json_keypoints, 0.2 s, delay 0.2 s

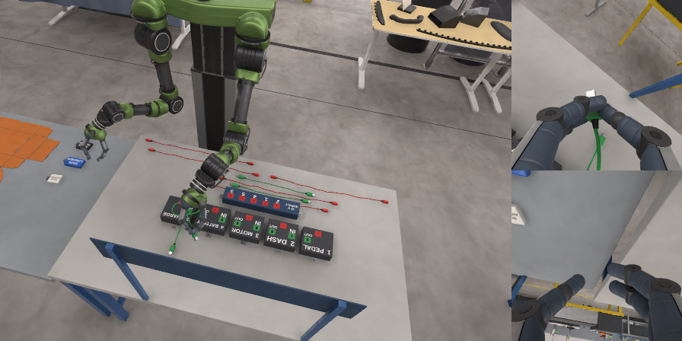R 489 -407 107, 59 1 -81, -27 94 -19, 27, tips 0 -23 146, 12 21 147, -12 21 146. L 790 196 243, 61 14 -78, 50 -83 25, 0, tips 0 10 145, 12 2 143, -12 -16 146. Base. Camera 1242 441 1203, -63 -7 -78, -22 97 8
{"right": {"points": [419.1, -407.3, 204.0, 495.6, -428.7, 111.1, 483.0, -384.6, 102.3], "thumb": [0.0, -22.7, 145.6], "index": [11.5, 21.0, 146.7], "middle": [-11.5, 21.4, 146.2]}, "left": {"points": [716.1, 179.0, 335.8, 794.9, 187.6, 245.0, 784.8, 204.1, 240.1], "thumb": [0.0, 9.9, 144.6], "index": [11.5, 2.3, 142.7], "middle": [-11.5, -15.9, 146.3]}, "base": [0.0, 0.0, 0.000]}

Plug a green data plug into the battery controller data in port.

{"right": {"points": [419.1, -407.2, 204.0, 495.6, -428.8, 111.1, 483.0, -384.5, 102.3], "thumb": [0.0, -23.1, 145.4], "index": [11.5, 20.7, 147.1], "middle": [-11.5, 21.4, 146.3]}, "left": {"points": [686.8, 227.6, 316.0, 744.9, 212.4, 211.7, 732.3, 226.1, 204.5], "thumb": [0.0, -2.7, 139.0], "index": [11.5, 6.1, 140.2], "middle": [-11.5, 4.5, 136.8]}, "base": [0.0, 0.1, 0.000]}
